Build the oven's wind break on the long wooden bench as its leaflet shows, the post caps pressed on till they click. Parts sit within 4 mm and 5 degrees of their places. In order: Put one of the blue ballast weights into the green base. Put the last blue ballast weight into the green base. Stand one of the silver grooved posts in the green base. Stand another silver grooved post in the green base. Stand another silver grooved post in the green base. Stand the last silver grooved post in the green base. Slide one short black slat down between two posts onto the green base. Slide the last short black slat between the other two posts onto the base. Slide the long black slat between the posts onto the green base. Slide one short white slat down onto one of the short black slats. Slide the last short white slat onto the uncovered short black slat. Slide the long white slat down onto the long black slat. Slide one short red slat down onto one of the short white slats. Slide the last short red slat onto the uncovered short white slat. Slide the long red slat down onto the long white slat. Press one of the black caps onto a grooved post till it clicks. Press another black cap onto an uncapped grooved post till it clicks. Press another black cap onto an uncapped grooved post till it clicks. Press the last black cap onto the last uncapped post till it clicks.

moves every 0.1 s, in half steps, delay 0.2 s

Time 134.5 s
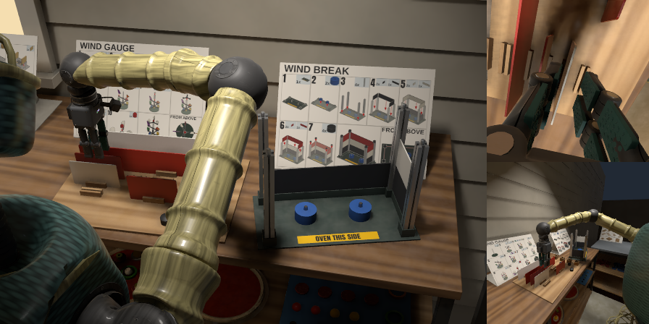C537 R392725564501600499481499402026e490643498

hold
hold
hold
R500512500500500500495
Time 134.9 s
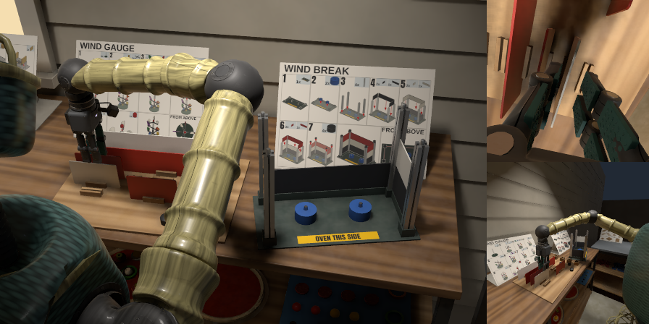C537 R392728564501600499481500402026e490644499

R500524500
R500538500
R500542500
R500540500
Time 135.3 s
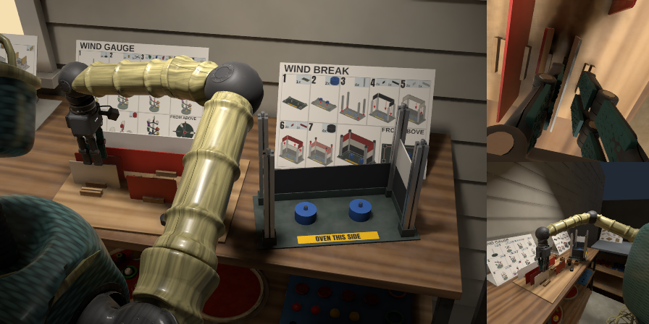C537 R392733564501600499481500402021e490646500

R500530500
R499516498
R499504498
hold
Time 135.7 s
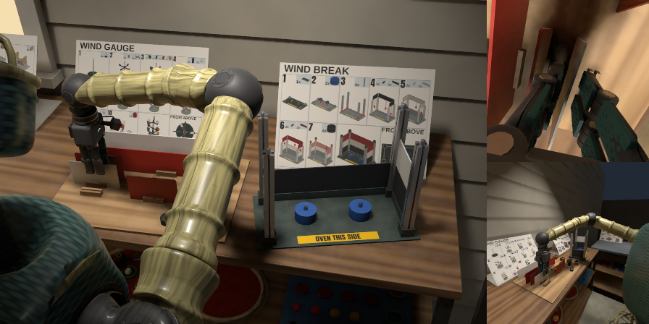C537 R392739564501600499481500402021e489650501

R500500500500500500479
hold
hold
hold
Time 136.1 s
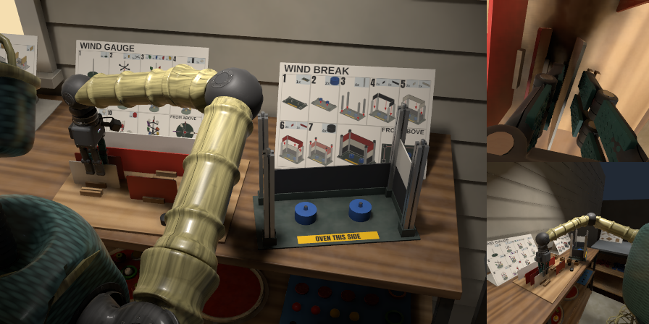C537 R392739564501600499481500402003e489650501

hold
hold
R500486500
R500470500
R503444498
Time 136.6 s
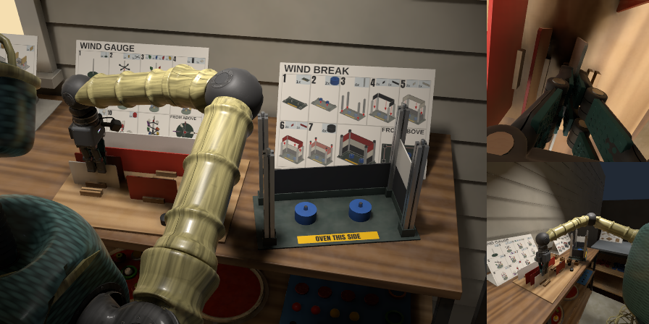C537 R392738564501600499481500402002e489649501

R513424494500502500500
R539420486500512500500
R564428477500522500500
R581438470498526501500
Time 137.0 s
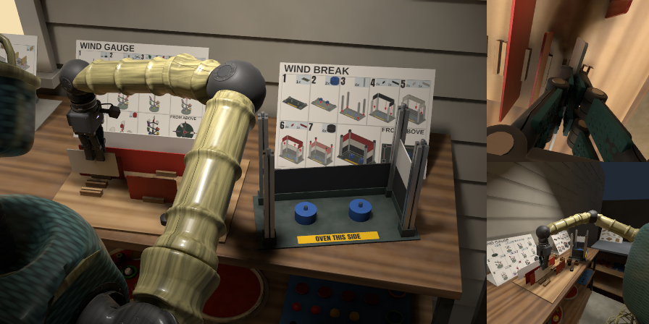C537 R397722562501600500475500403002e493641497

R587446468498526501500
R584454471499528498500
R581456470499530498500
R583456469497532499500
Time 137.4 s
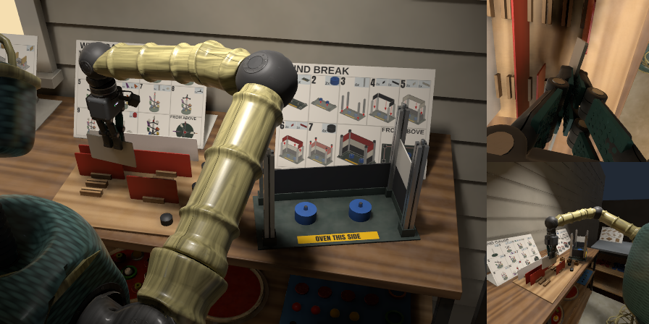C537 R413712557500600500459500409002e509632486

R590452469498532501500
R593452467500532500500
R592450465499530498500
R590450466499530498500
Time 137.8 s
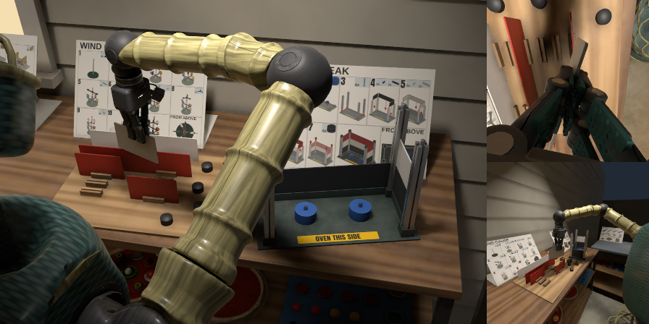C537 R432702550500600500439500421002e523625473

R593452467497532499500
R593452467498532501500
R594452468500532500500
R592450468499530498500
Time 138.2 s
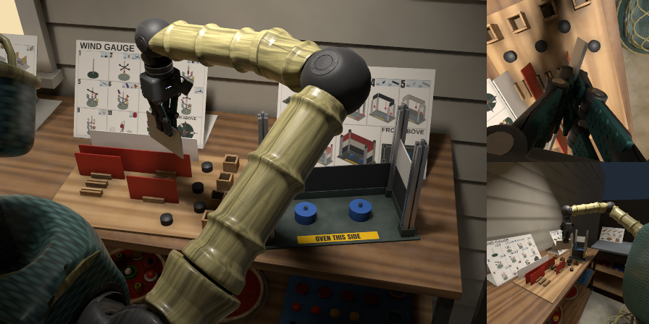C537 R451692542499600499422499437002e536620458

R592450468499530498500
R592452468499530498500
R593452467499532498500
R593450467500532500500
